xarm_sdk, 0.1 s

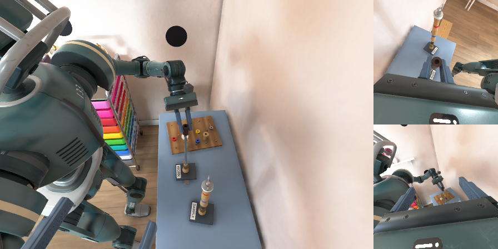R 318 -230 1358, 13 99 -7, 99 -13 0, 110. L 378 152 1073, 26 -65 -71, -93 -37 0, 21. Camera 427 -281 1626, -7 63 -77, 99 11 0
right.set_servo_cartesian([318.2, -230.1, 1358.3, 179.6, -86.0, 82.7])
right.set_gripper_position(850)
left.set_servo_cartesian([377.8, 152.3, 1072.8, 179.7, -44.4, -68.2])
left.set_gripper_position(163)

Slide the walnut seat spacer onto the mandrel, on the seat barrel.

right.set_servo_cartesian([318.3, -230.0, 1358.3, 179.6, -86.0, 82.7])
left.set_servo_cartesian([377.8, 152.3, 1046.8, 179.7, -44.4, -68.1])
left.set_gripper_position(0)
